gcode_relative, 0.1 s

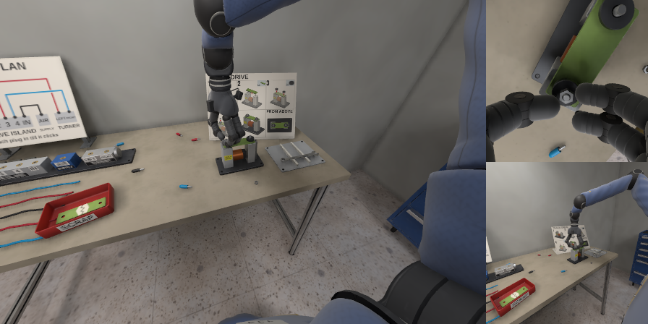R 625 -81 119, 0 0 -100, -87 -49 0, 13, tips 0 -18 159, 15 17 160, -15 16 160. Base. Head -14 40. Camera 137 -25 433, 74 -18 -64, -24 -97 0

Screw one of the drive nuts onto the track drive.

G91 G1 X-1.5 Y-1.4 Z0.6 A-0.1 B-0.1 C10.6 S12.3
